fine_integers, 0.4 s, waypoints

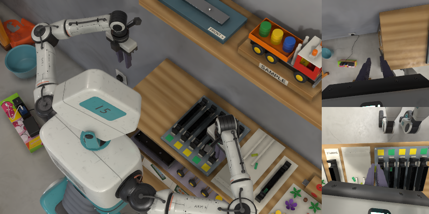R 410 -271 74, 0 -1 -100, 14 99 -1, 8. L 438 281 132, 0 0 -100, 3 -100 0, 35. Base. Camera -254 -656 1734, 35 37 -86, 70 -71 -2
40980,-27091,7372,2252,31316,-116,801,43818,28122,13196,31378,503,4,3453,0,0,0

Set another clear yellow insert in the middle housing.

42030,-18299,7208,243,31415,-4,572,43818,28125,13214,31368,504,8,3453,-7,-3,0
